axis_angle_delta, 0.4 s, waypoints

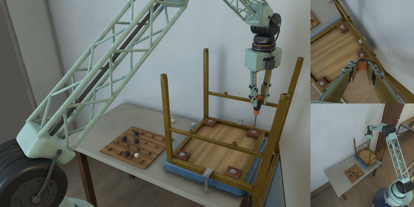R 447 -872 285, 4 -8 -100, 0 -100 8, 32. Base. Camera -447 -189 803, 87 -20 -44, -25 -97 -6

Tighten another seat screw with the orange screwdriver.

position: 0.2 0.4 -0.3; rotation: 0.06 -0.07 -1.00 38.5; gripper: 0.0
base: 0.0 0.0 0.0
